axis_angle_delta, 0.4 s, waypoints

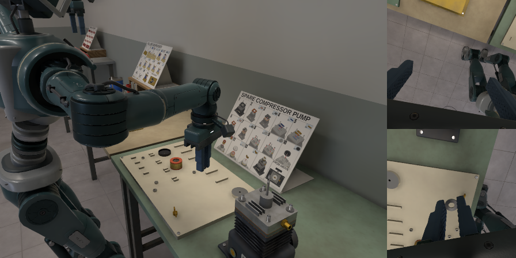R 323 -451 210, 0 1 -100, -96 -28 0, 17. L 283 396 512, 0 0 -100, 0 -100 0, 110. Base. Camera -95 -960 605, 55 73 -40, 80 -60 0

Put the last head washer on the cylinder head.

right position: -0.2 -14.7 4.9; rotation: -0.01 0.01 -1.00 14.0; gripper: 1.4
left position: 0.0 0.0 0.0
base: 0.0 0.0 0.0
